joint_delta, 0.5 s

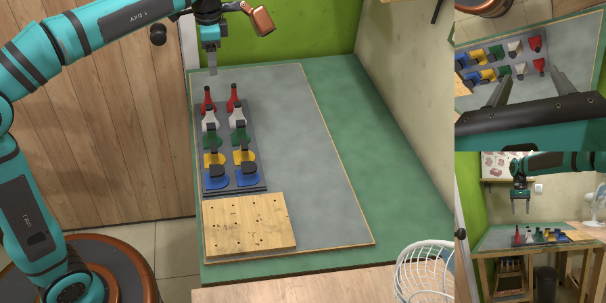R joints -34 -2 89 0 93 33, 534 325 205, 1 0 -100, -3 100 0, 70. Base. Camera 520 -623 823, 3 70 -71, 100 -8 -4

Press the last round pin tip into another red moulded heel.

R496478509501516503500 B500500500
